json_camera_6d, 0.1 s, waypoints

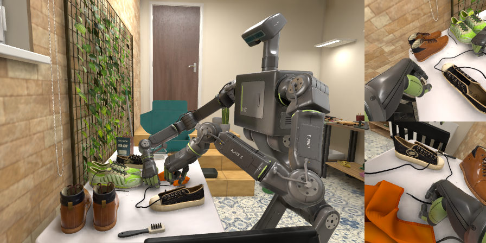R -114 323 1111, 32 94 14, 5 13 -99, 7, tips 18 31 105, 18 63 107, 6 43 74, -10 40 66, -21 39 59. L -23 209 793, -3 92 38, 100 0 8, 6, tips 15 -32 124, 16 -61 126, 6 -44 75, -10 -40 66, -21 -39 60. Base. Camera 467, 2 -99 -13
{"right": {"position": [-0.114, 0.323, 1.111], "rotation": [0.945, -0.327, 0.005, 0.051, 0.131, -0.990], "gripper": 0.007, "thumb": [0.018, 0.031, 0.105], "index": [0.018, 0.063, 0.107], "middle": [0.006, 0.043, 0.074], "ring": [-0.010, 0.040, 0.066], "little": [-0.021, 0.039, 0.059]}, "left": {"position": [-0.023, 0.209, 0.793], "rotation": [-0.076, -0.383, 0.921, 0.997, -0.001, 0.082], "gripper": 0.006, "thumb": [0.015, -0.032, 0.124], "index": [0.016, -0.061, 0.126], "middle": [0.006, -0.044, 0.075], "ring": [-0.010, -0.040, 0.066], "little": [-0.021, -0.039, 0.060]}, "base": [0.000, 0.000, 0.000]}

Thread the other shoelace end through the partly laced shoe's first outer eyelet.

{"right": {"position": [-0.114, 0.326, 1.112], "rotation": [0.945, -0.328, 0.005, 0.052, 0.134, -0.990], "gripper": 0.000, "thumb": [0.017, 0.035, 0.107], "index": [0.018, 0.057, 0.108], "middle": [0.006, 0.044, 0.075], "ring": [-0.010, 0.040, 0.066], "little": [-0.022, 0.039, 0.059]}, "left": {"position": [-0.024, 0.209, 0.794], "rotation": [-0.069, -0.378, 0.923, 0.997, -0.005, 0.072], "gripper": 0.006, "thumb": [0.015, -0.032, 0.124], "index": [0.015, -0.061, 0.126], "middle": [0.006, -0.044, 0.075], "ring": [-0.010, -0.040, 0.067], "little": [-0.021, -0.039, 0.060]}, "base": [-0.001, 0.000, 0.000]}
